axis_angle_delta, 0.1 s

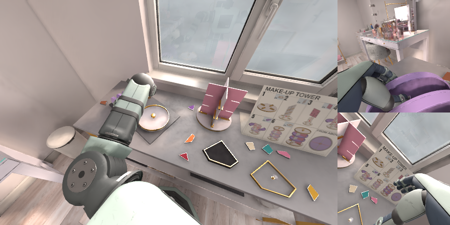R 463 -247 388, 0 0 -100, 100 0 0, 81, tips 13 -10 103, 18 89 104, 3 90 105, -11 90 102. L 361 616 89, -8 65 -76, 99 -3 -13, 25, tips 12 -20 104, 18 -58 106, 3 -58 106, -11 -59 103. Base. Head 34 50. Camera 118 44 622, 53 36 -77, 56 -83 0

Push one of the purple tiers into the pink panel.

right position: 0.0 0.0 0.0
left position: 0.0 0.0 0.0; gripper: 1.9; thumb: -0.1 -0.6 0.0; index: 0.1 0.3 0.0; middle: 0.0 0.4 0.0; ring: 0.0 0.5 0.0
base: 0.0 0.0 0.0
